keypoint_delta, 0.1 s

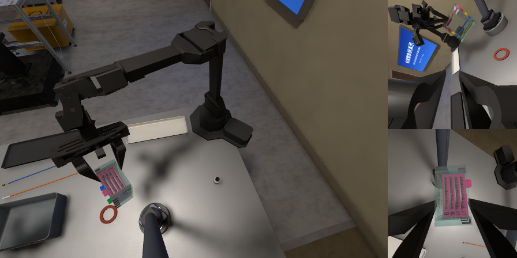R -213 398 120, 9 89 -46, -71 -26 -65, 50. L -480 409 29, 71 31 63, 7 86 -51, 20. Camera 653, 0 85 52, 100 0 0

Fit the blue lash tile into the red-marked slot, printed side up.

R500500500497499497504502504 L557513531517498474531493463
